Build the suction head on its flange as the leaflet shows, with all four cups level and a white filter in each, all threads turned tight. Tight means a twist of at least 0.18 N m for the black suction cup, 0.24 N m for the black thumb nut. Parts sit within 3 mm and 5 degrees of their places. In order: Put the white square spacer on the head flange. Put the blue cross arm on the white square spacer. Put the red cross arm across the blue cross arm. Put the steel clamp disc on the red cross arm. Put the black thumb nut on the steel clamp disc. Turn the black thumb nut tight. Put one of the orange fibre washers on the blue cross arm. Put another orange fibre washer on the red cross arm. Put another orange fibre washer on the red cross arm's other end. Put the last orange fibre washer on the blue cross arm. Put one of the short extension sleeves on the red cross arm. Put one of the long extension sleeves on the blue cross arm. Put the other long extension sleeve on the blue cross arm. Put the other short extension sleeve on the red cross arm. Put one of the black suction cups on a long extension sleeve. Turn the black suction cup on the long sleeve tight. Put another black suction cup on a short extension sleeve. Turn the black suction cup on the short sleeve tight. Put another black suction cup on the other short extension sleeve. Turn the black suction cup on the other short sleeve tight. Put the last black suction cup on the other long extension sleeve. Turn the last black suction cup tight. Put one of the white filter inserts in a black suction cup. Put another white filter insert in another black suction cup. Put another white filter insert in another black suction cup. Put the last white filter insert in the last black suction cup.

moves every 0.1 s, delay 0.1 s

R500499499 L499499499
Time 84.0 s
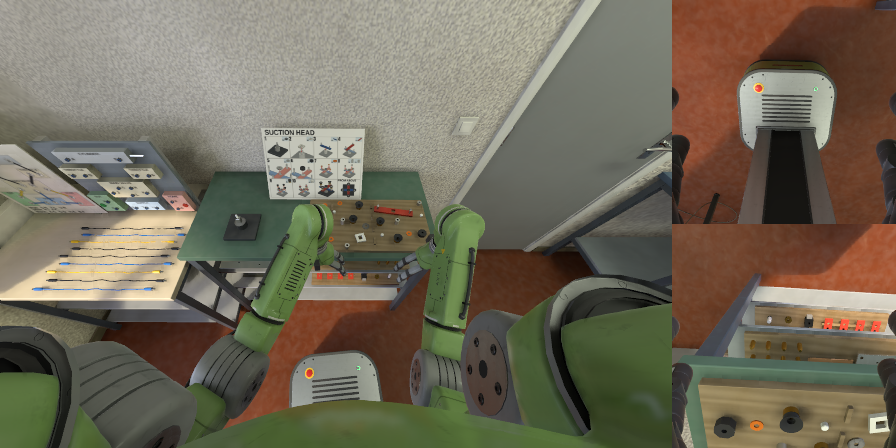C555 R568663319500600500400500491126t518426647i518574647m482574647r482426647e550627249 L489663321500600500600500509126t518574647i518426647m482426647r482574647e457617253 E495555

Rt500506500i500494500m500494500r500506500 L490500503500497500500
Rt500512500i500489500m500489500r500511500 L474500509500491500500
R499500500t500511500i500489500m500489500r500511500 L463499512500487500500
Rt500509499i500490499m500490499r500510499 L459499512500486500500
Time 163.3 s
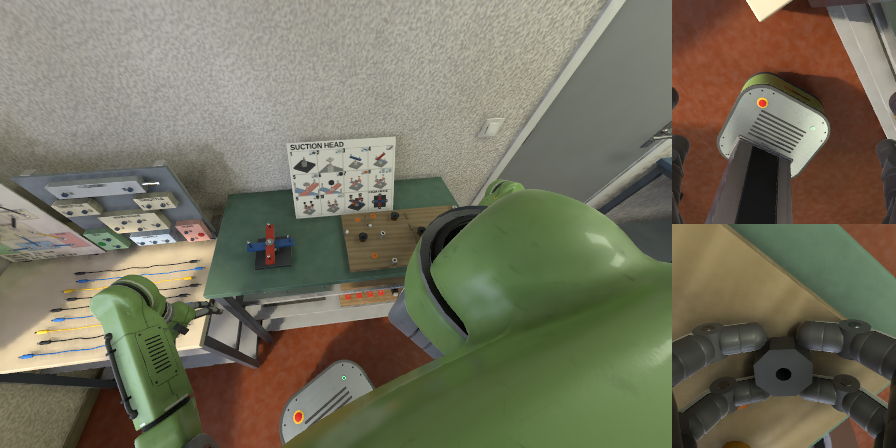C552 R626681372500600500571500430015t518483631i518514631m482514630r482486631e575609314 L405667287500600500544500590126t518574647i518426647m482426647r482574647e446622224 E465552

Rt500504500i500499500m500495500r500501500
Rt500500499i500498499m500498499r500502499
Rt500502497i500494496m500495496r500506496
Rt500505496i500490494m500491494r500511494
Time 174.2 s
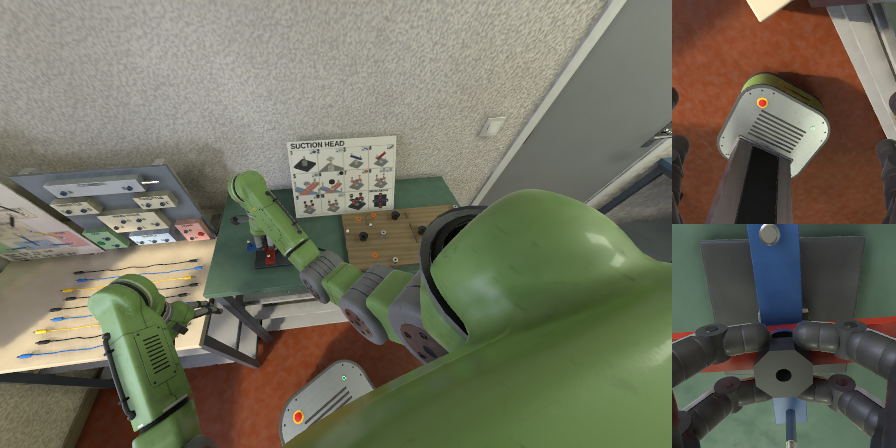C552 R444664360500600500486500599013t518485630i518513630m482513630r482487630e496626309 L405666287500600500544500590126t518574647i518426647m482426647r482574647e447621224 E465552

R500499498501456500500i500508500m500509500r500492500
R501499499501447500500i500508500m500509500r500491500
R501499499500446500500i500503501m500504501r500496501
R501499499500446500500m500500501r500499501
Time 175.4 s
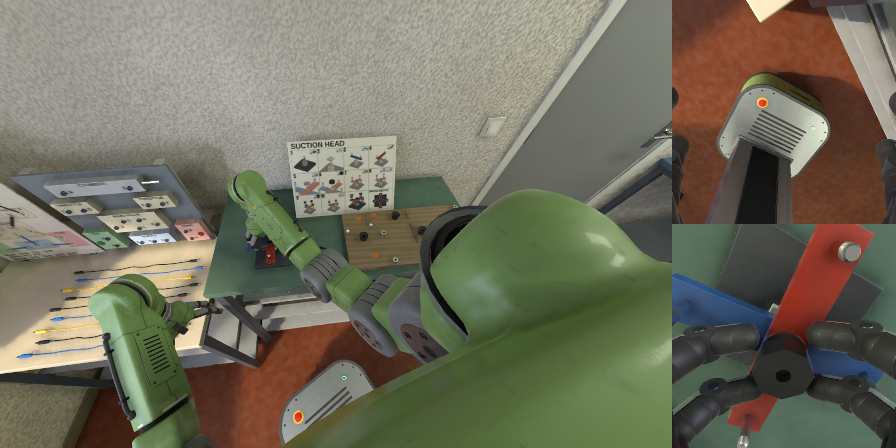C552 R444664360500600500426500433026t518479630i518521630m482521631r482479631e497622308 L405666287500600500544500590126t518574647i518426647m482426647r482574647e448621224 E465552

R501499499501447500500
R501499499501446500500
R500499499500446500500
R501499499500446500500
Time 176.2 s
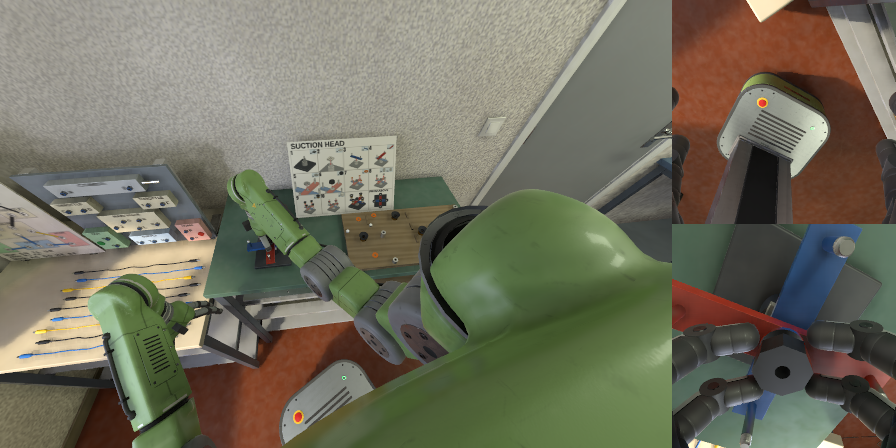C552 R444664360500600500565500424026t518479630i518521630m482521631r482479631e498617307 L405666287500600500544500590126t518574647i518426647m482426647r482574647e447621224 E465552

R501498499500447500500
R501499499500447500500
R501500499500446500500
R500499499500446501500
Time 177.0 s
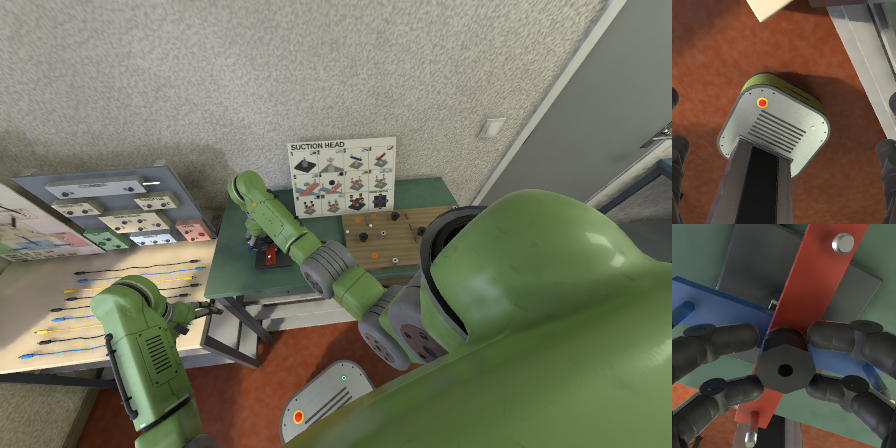C552 R444665360500600500578500562026t518479630i518521630m482521631r482479631e499611306 L405667287500600500544500590126t518574647i518426647m482426647r482574647e447622224 E465552

hold
R501499499500498500500
hold
hold
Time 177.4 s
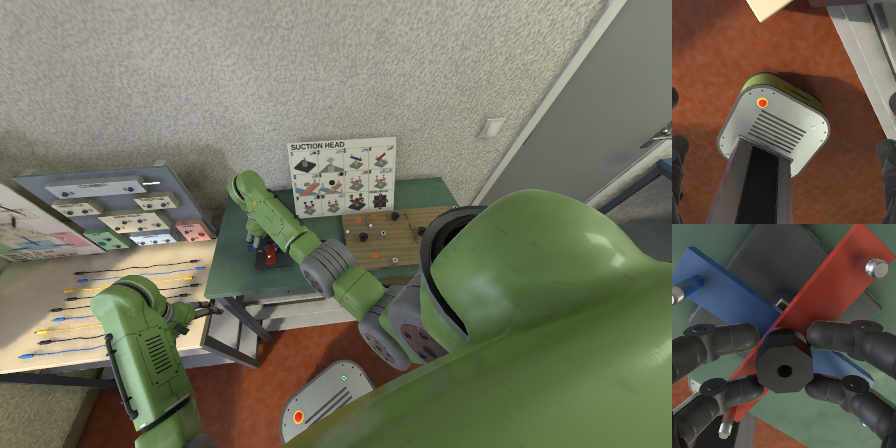C552 R444665360500600500564500576026t518479630i518521630m482521631r482479631e499610306 L405667287500600500544500590126t518574647i518426647m482426647r482574647e447622224 E465552

R501499499500502500500t500502501i500497500m500497500r500503500
Rt500504501i500495500m500495500r500505500
R500499499500503501500t500504500m500495500r500505500
R500499499500503501500t500504500i500495500m500495500r500505500
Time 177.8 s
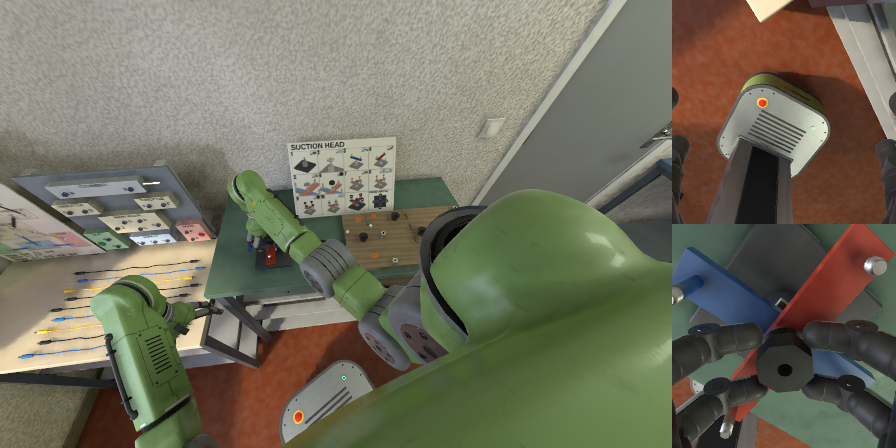C552 R444665360500600500566500575020t518482631i518518630m482517631r482482631e499610306 L405667287500600500544500590126t518574647i518426647m482426647r482574647e447622224 E465552

R501500499500503500500t500503500i500495500m500495500r500505500
R501500499500506500500t500503500i500495500m500500499r500505500
R501500499500525500500t500503500i500501500m500501499r500505500
R501500499500545500500t500499500i500499500m500499500r500501500
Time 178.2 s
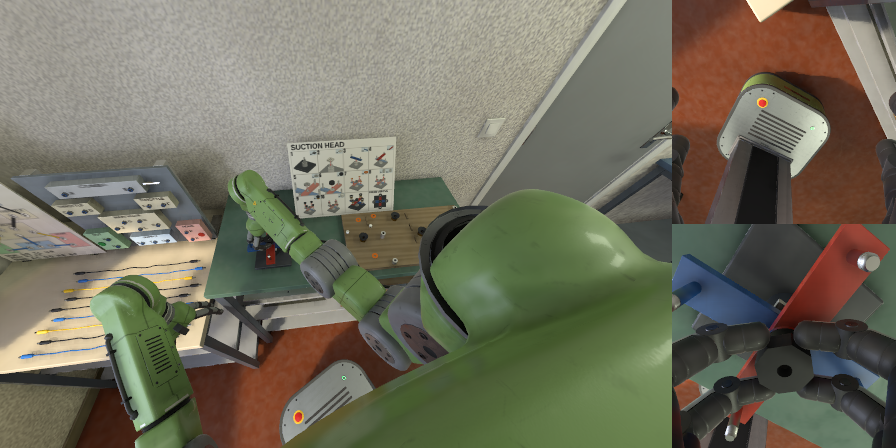C552 R444665360500600500573500569012t518485631i518513631m482515631r482488631e499610306 L405667287500600500544500590126t518574647i518426647m482426647r482574647e447622224 E465552

R501499499501556500500t500503498i500494497m500491497r500505497
R501499499500558500500t500506495i500487493m500486493r500510493
R501500499500558500500t500510494i500485491m500483491r500514491
R500499499500557500500m500486492
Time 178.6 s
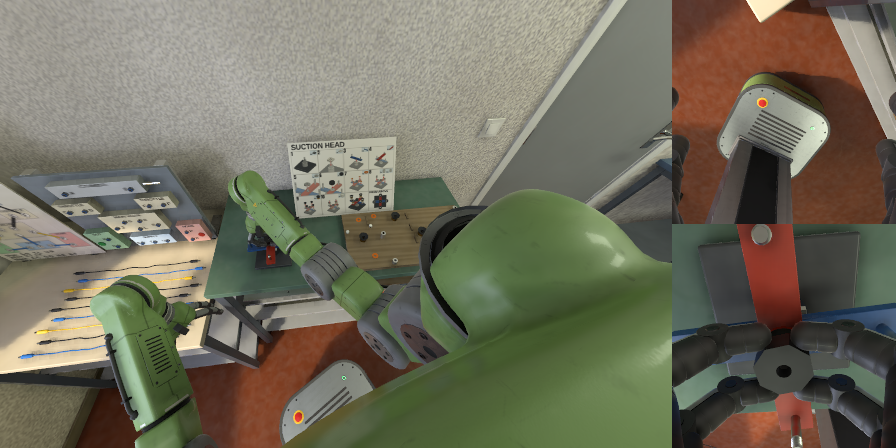C552 R444665360500600500600500497009t518486630i518511629m482511630r482490629e499613306 L405667287500600500544500590126t518574647i518426647m482426647r482574647e448622224 E465552

R500498499500558500500i500488493m500489493r500511493
R501498499500558500500m500490494
R501498499500558500500r500511494
R501498499500558500500
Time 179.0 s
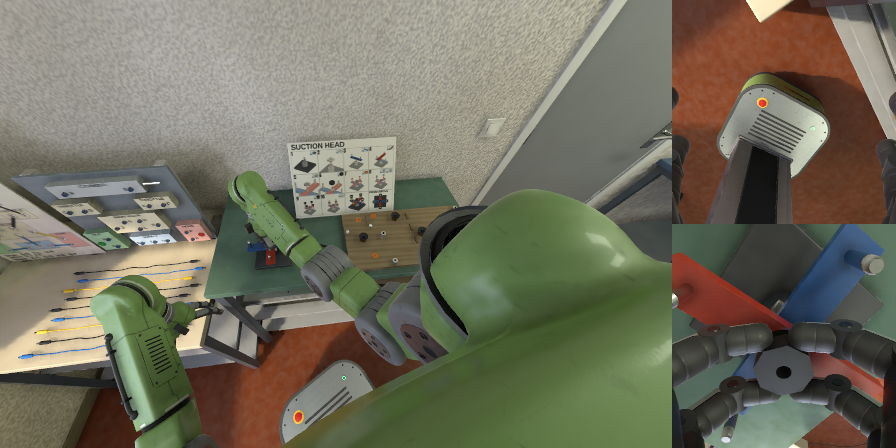C552 R444665360500600500566500425008t518487630i518510629m482510629r482491629e498617307 L405667287500600500544500590126t518574647i518426647m482426647r482574647e448622224 E465552

R501498499500558500500
R501498498500558500500
R501498498500558500500
R501498498500558500500
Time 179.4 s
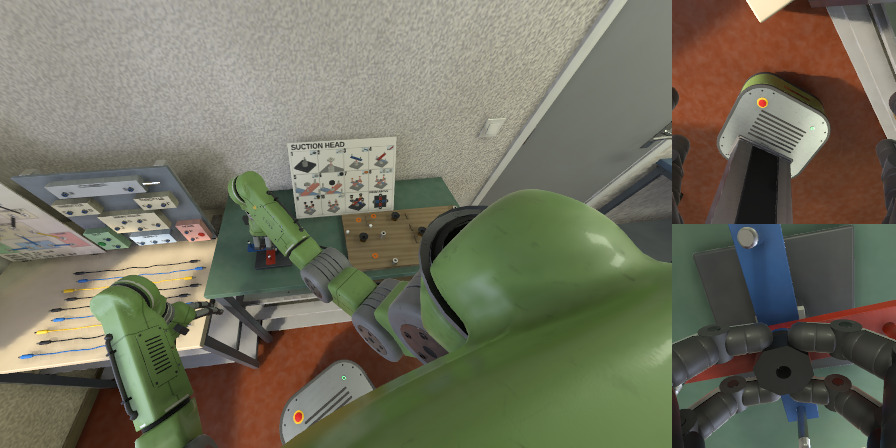C552 R444665360500600500489500401008t518486630i518510629m482510629r482491629e498620307 L405667287500600500544500590126t518574647i518426647m482426647r482574647e448622224 E465552

R501498498500558500500
R501498498500557500500t500508495i500488493m500488493r500512493
R501498498500558500500
R501498498500558500500
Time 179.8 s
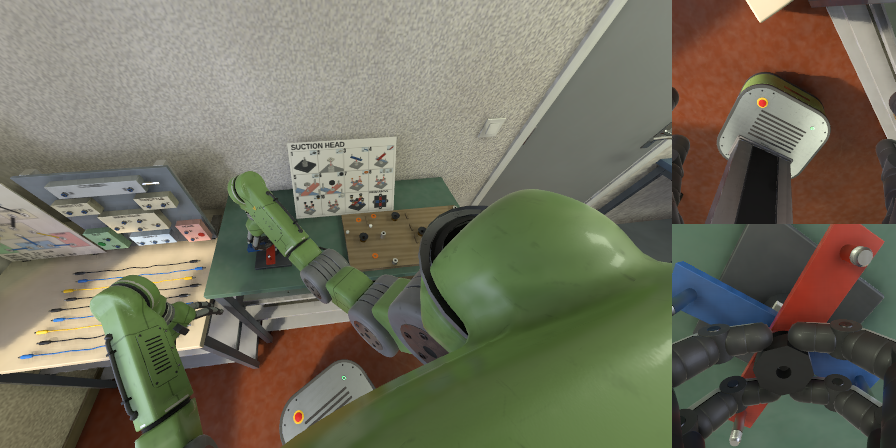C552 R444665360500600500419500441008t518487630i518510629m482510629r482491629e497622307 L405667286500600500544500590126t518574647i518426647m482426647r482574647e448622224 E465552

R501498498500558501500
R501498498500557501500
R500498498500558500500
R500498498500558500500
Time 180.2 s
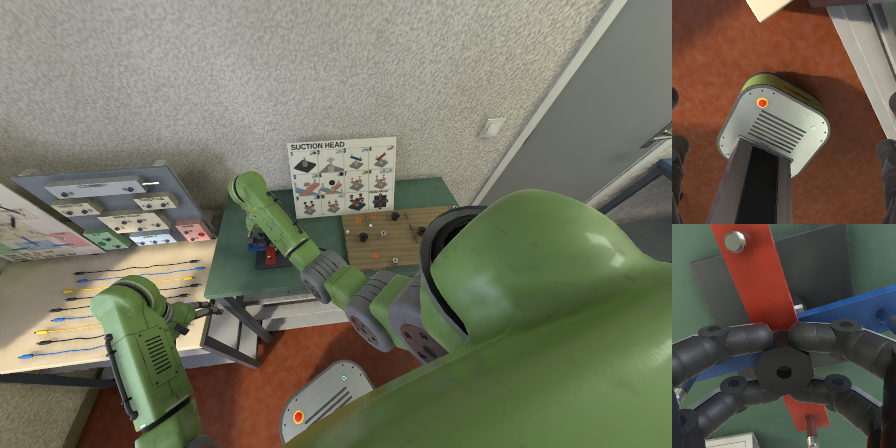C552 R444665360500600500402500520008t518487630i518510629m482510629r482491629e497624308 L405667286500600500544500590126t518574647i518426647m482426647r482574647e448622224 E465552

R500498498501558500500
R500498498501558500500
R500498498500558500500
R500498498500555501500
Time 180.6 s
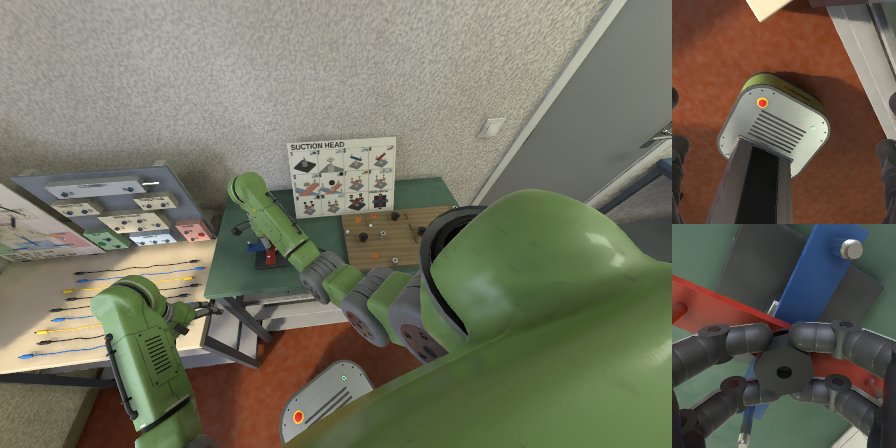C552 R444665360500600500449500586008t518487629i518511629m482510629r482492629e496626308 L405667287500600500544500590126t518574647i518426647m482426647r482574647e447622224 E465552

R500498498500537500500t500510495i500485492m500486492r500513492
R500498498500517500500
R500498498500505500500
hold
